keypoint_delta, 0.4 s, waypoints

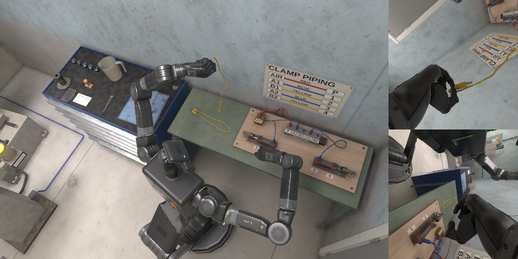R 141 1377 567, 7 79 61, -99 0 12, 11, tips 18 28 106, 17 66 108, 7 44 74, -10 40 66, -21 39 60. L -78 963 847, 67 10 74, -74 0 67, 0, tips 18 -38 106, 19 -51 108, 6 -45 62, -10 -43 56, -22 -42 50. Base. Camera 1594, -15 87 46, 99 16 0

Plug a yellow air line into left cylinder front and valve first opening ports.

R415525554533492496526493509t500500500i500501500m500500500r500500499l501500499 L506512506488568488488569488t501489494i502511492m500501501r500500500l501501501 B500500500
